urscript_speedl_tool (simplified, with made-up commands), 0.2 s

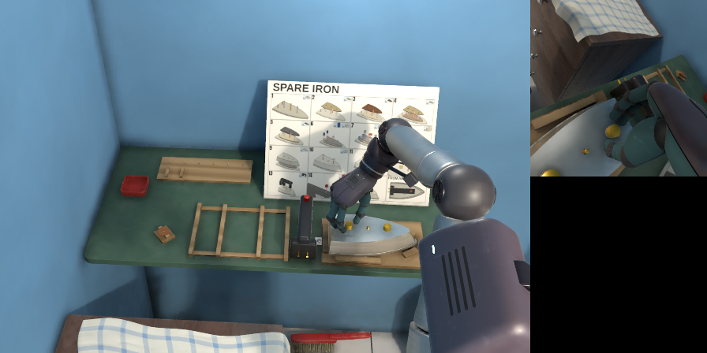R 196 1093 1040, 1 100 0, -88 1 -47, 27, tips 15 26 124, 24 68 125, 7 68 125, -10 40 65, -22 39 59. Base. Camera 2014, 0 67 74, 100 0 0

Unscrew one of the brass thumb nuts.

speedl(in_tool([0.002, 0.001, 0.004, 0.00, 0.02, 2.06]), a=5)
rq_move(184)
set_thumb([0.000, 0.000, 0.000])
set_index([0.000, 0.000, 0.000])
set_middle([0.000, 0.000, 0.000])
set_ring([0.000, 0.000, 0.000])
set_little([0.000, 0.000, 0.000])
set_base([0.000, 0.000, 0.00])
